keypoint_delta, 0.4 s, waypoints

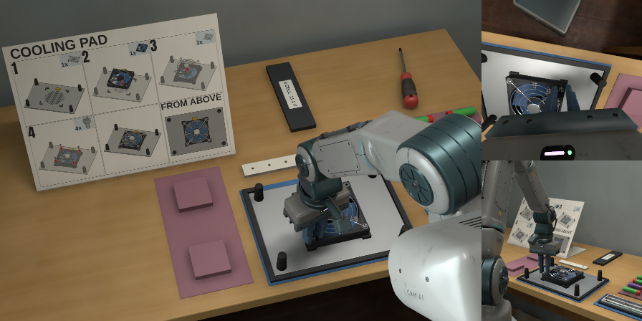R 127 1134 762, 1 100 0, -88 1 -48, 15. Base. Camera 1181, -1 77 64, 100 1 0

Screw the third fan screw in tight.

R500500501475499517526499481 B500500500
